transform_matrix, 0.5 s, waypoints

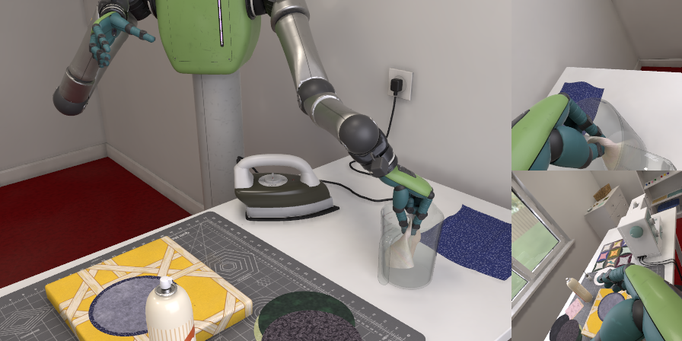R 487 -29 451, 42 84 -35, 88 -47 -7, 96, tips 15 -12 123, 21 106 124, 4 106 125, -13 107 122, -28 104 102. L 600 585 119, 4 1 -100, 24 -97 0, 0, tips 9 -40 124, 17 -50 125, 6 -46 63, -11 -44 55, -22 -42 51. Camera 1542 528 661, -88 -24 -41, -24 97 -4
right matrix: 0.219 0.881 0.419 0.487 0.281 -0.468 0.838 -0.029 0.934 -0.066 -0.350 0.451; gripper: 0.096; thumb: 0.015 -0.012 0.123; index: 0.021 0.106 0.124; middle: 0.004 0.106 0.125; ring: -0.013 0.107 0.122; little: -0.028 0.104 0.102
left matrix: 0.971 0.236 0.035 0.600 0.235 -0.972 0.012 0.585 0.037 -0.003 -0.999 0.119; gripper: 0.000; thumb: 0.009 -0.040 0.124; index: 0.017 -0.050 0.125; middle: 0.006 -0.046 0.063; ring: -0.011 -0.044 0.055; little: -0.022 -0.042 0.051

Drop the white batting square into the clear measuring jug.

right matrix: 0.218 0.881 0.419 0.487 0.281 -0.468 0.838 -0.029 0.935 -0.065 -0.350 0.452
left matrix: 0.971 0.236 0.035 0.600 0.235 -0.972 0.012 0.584 0.037 -0.003 -0.999 0.124; gripper: 0.027; thumb: 0.015 -0.018 0.124; index: 0.014 -0.076 0.125; middle: 0.006 -0.044 0.071; ring: -0.010 -0.041 0.063; little: -0.021 -0.039 0.058
